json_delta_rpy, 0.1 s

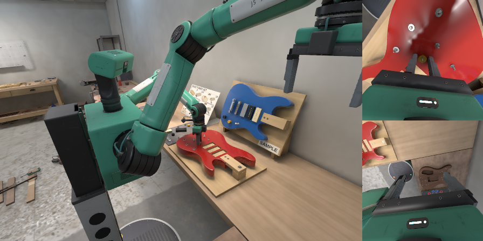R 387 -569 543, 0 0 -100, 0 -100 0, 110. L 505 38 82, 0 0 -100, 77 64 0, 30. Base. Camera -19 -737 655, 42 81 -41, 87 -49 -6

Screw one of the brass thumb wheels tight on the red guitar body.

{"left": {"position": {"x": 0.2, "y": 0.4, "z": 0.3}, "rotation": {"roll": 0.0, "pitch": 0.0, "yaw": 11.9}}}
